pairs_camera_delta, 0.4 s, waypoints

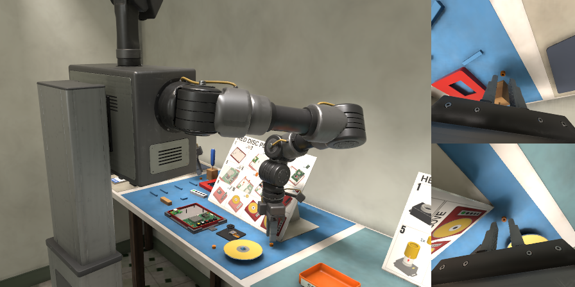R 177 291 1217, -1 97 25, 14 25 -96, 24. L -76 132 1817, 33 92 19, 12 -25 96, 24. Base. Camera 622, 1 -97 -25

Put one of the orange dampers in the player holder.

R: position x=+0 y=+0 z=+0 | L: position x=+1 y=+23 z=+4 rotation rx=+0.2 ry=+0.1 rz=-0.4 | base forward=+0 left=+0 turn_left=+0.0
